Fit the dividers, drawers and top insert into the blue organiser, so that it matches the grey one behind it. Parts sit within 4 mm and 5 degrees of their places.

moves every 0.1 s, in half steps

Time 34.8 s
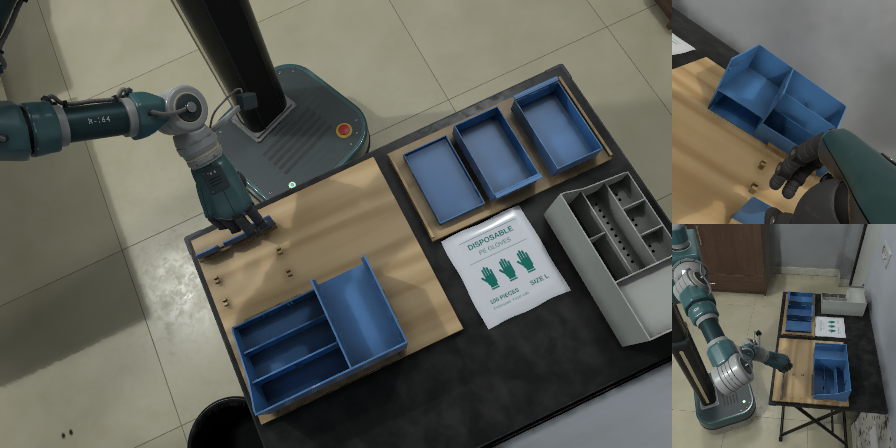C572 R441728326515597482537478410015t515532624i524562625m506562625r490540566l478539560e366634330

R498526499520494493500t500503500i500497500m500498500
R498528499512496495500t500505500i500495500m500496500e502494496
R497528501505498498500t500505500i500495500m500496500
R501518503503498499500t500505500i500494500m500496500
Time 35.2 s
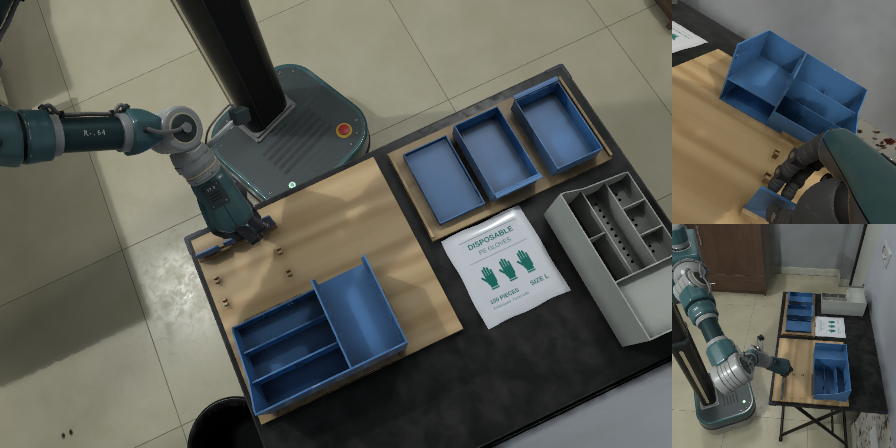C572 R441734326520598495540487409007t515536624i524558626m506558625r490540566l478539560e367633329

Rt500505500i500494500m500496500
Rt500505500i500494500m500496500
Rt499500500i500498500m500495501
Rt500503499i499497499m500499500
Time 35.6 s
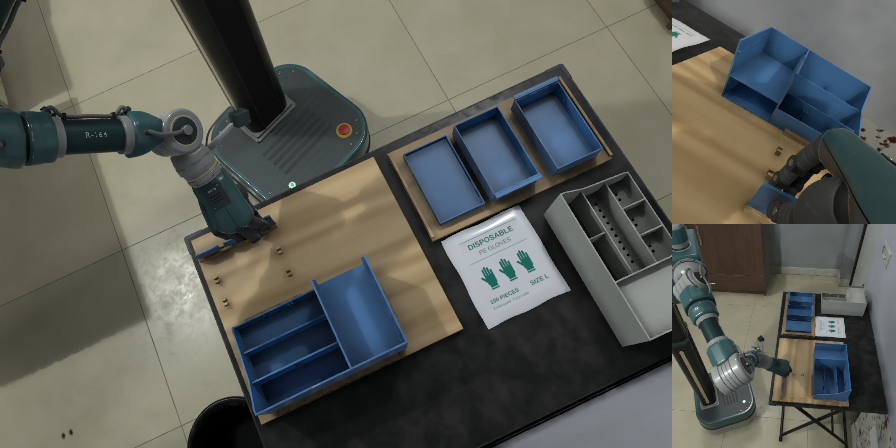C572 R441735326521598496540488409001t515538625i524553626m506554626r490540566l478539560e367634329

Rt501509497i499495498m500498498r500500499l501500499
Rt501515495i498493497m500497497r500500497l501500497
Rt502517494i498492497m499495497
R499496502r500500497l501500497
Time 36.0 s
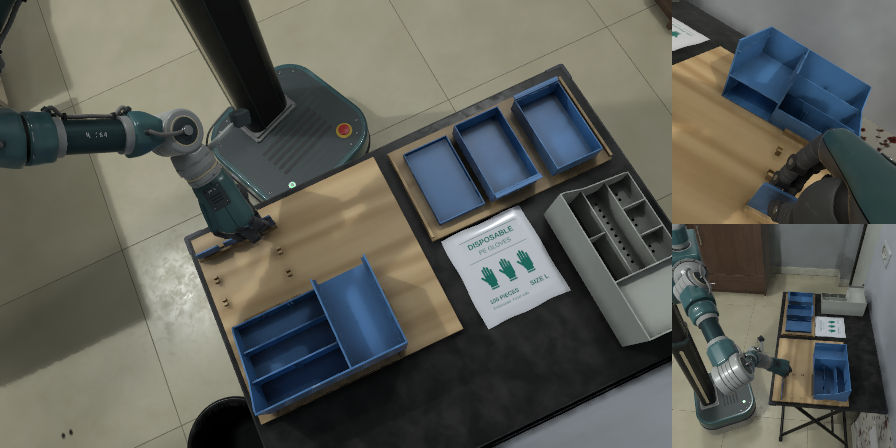C572 R441735326520598496540488409000t515540624i524553626m506554625r490540564l479539557e367634329

R501482503r500500497l501501497
R500466500500502500500
R500460496503512499500i498491496r500500497l500500498
R499458490505522498500m500494497r500500497l500500498
